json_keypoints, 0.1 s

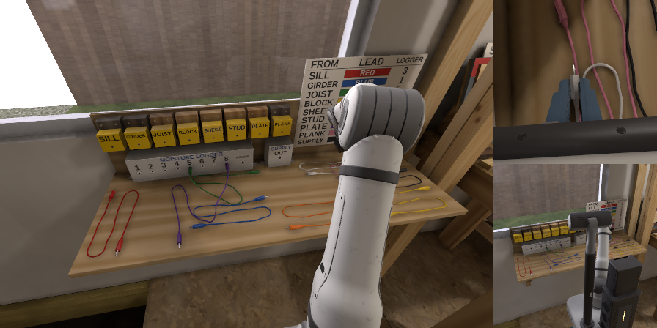R 604 -361 26, 8 -50 -86, -100 -1 -9, 11. Base. Head -9 38. Camera 9 137 514, 78 -12 -61, -15 -99 0
{"arm": {"points": [594.4, -301.4, 129.7, 619.5, -361.0, 27.4, 588.5, -361.3, 24.7]}, "base": [0.0, 0.0, 0.000], "head": [-0.152, 0.660]}

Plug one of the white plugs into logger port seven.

{"arm": {"points": [593.8, -287.7, 150.7, 613.4, -347.1, 47.8, 593.5, -347.3, 46.0]}, "base": [-0.1, 0.0, 0.000]}
